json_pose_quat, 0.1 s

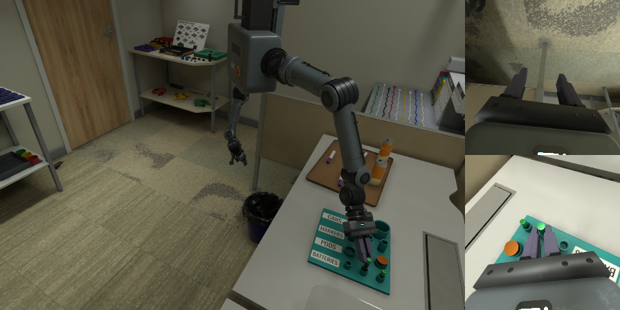R 114 -881 800, -8 -76 -65, -99 11 0, 13. L 69 224 441, 42 28 -87, -56 83 0, 60. Base. Camera -517 -1295 1581, 27 79 -56, 96 -29 4
{"right": {"position": [0.114, -0.881, 0.800], "rotation": [0.312, 0.605, -0.676, 0.281], "gripper": 0.013}, "left": {"position": [0.069, 0.224, 0.441], "rotation": [0.248, -0.281, 0.924, 0.074], "gripper": 0.060}, "base": [0.000, 0.000, 0.000]}

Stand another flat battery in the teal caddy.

{"right": {"position": [0.116, -0.880, 0.794], "rotation": [0.311, 0.606, -0.675, 0.282], "gripper": 0.008}}
